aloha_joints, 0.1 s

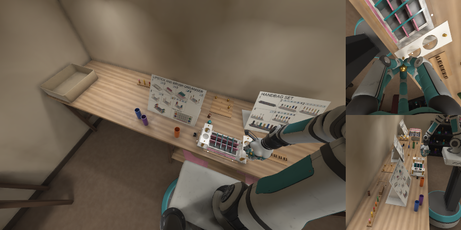R joints 23 14 139 0 27 64, 375 -130 946, 0 0 -100, 6 -100 0, 13, tips 0 -15 146, 14 -5 146, 8 12 146, -9 12 146, -14 -5 146. Torso joints 742. Base. Camera 7 212 1676, 52 20 -83, 36 -93 0
[0.393, 0.249, 2.429, -0.001, 0.464, 1.123, 0.09, 0.000, -0.015, 0.146, 0.014, -0.005, 0.146, 0.008, 0.012, 0.146, -0.009, 0.012, 0.146, -0.014, -0.005, 0.146, 0.742, 0.000, 0.000, 0.000]

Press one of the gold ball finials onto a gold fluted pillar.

[0.397, 0.295, 2.428, -0.001, 0.420, 1.119, 0.00, 0.000, -0.011, 0.143, 0.004, -0.001, 0.141, 0.004, 0.006, 0.142, -0.004, 0.005, 0.142, -0.006, -0.001, 0.142, 0.742, 0.000, 0.000, 0.000]
